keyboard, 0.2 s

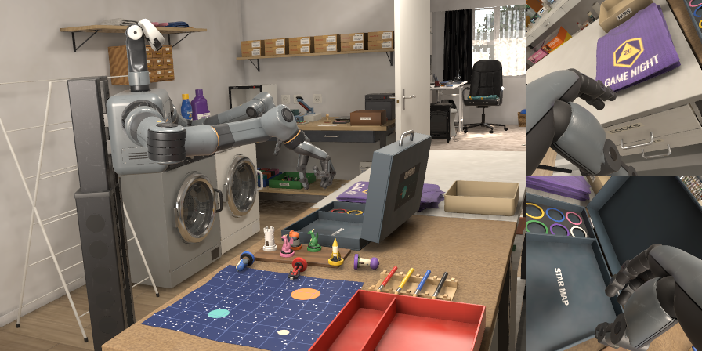R 131 366 1684, 0 100 -1, 97 0 23, 34, tips 17 21 124, 26 72 125, 6 72 125, -13 40 67. L 90 364 2273, 1 100 1, -99 0 10, 96, tips 17 13 122, 29 -106 123, 6 -107 124, -13 -40 67. Base. Camera 546, -1 19 98, 100 5 0

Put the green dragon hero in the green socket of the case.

R> x1 L> d1 s1 B 3 0 -4.3
